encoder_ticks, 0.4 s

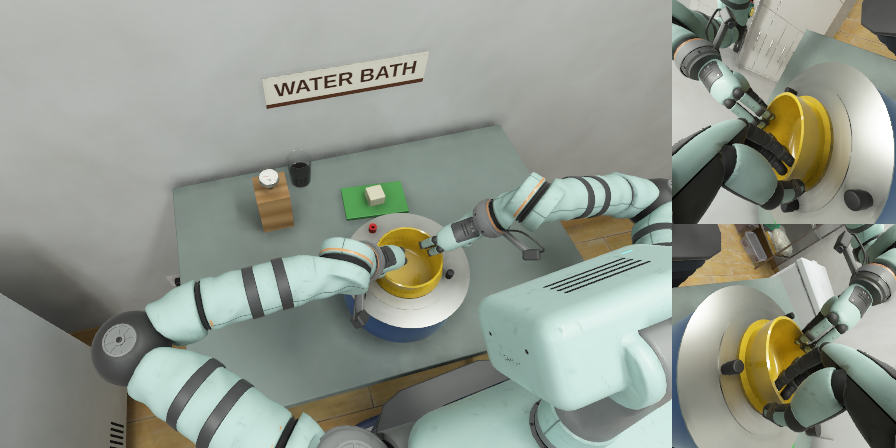R joints 65 59 -41 138 97 -83 18, 390 -70 150, 32 -1 -95, 4 100 0, 14, tips 12 26 104, 17 53 105, 3 53 105. L joints 87 65 -66 139 88 -64 27, 388 52 152, 31 2 -95, -10 100 -1, 15, tips 12 -26 104, 17 -53 105, 3 -54 105. Torso joints 200. Base. Camera 93 252 870, 49 -19 -85, -34 -94 1
2791,2715,1581,3615,3156,1108,2258,14,12,26,104,17,53,105,3,53,105,3040,2791,1300,3624,3051,1319,2354,15,12,-26,104,17,-53,105,3,-54,105,200,0,0,2048

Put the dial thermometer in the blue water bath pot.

2856,2689,1593,3470,3288,1086,2179,51,12,7,105,17,72,105,3,72,105,3101,2846,1333,3512,3227,1311,2307,53,13,-6,104,17,-73,105,3,-72,105,200,0,0,2048
